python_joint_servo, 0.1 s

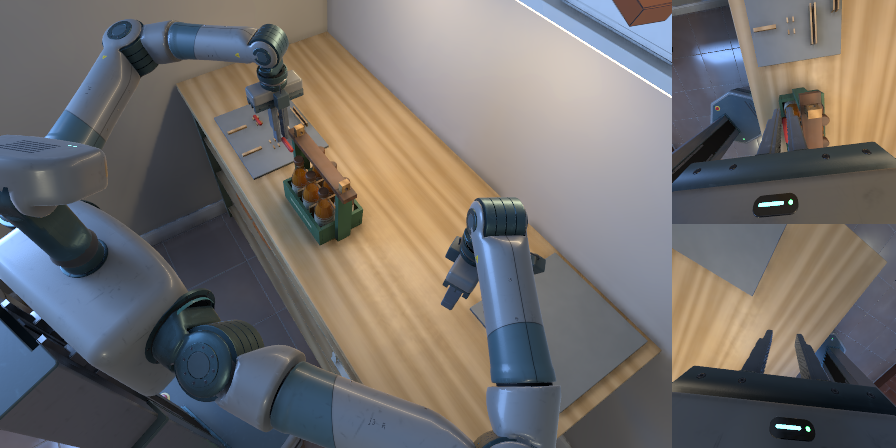R joints 122 79 -103 116 -77 104 -53, 451 -483 259, 0 0 -100, -100 0 0, 42. L joints 100 27 -86 97 -80 98 -42, 603 100 242, 0 0 -100, 92 -39 0, 10. Torso joints 725. Base. Camera 23 -493 1034, 45 32 -83, 58 -81 0
right.servo_j([2.121, 1.383, -1.796, 2.018, -1.339, 1.807, -0.921])
right.gripper.move(0.042)
left.servo_j([1.751, 0.471, -1.500, 1.696, -1.398, 1.703, -0.725])
left.gripper.move(0.010)
torso.move(0.725)
base.move(0.000, 0.000, 0.000)

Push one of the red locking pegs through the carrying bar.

left.servo_j([1.773, 0.329, -1.484, 1.628, -1.373, 1.710, -0.646])
left.gripper.move(0.000)
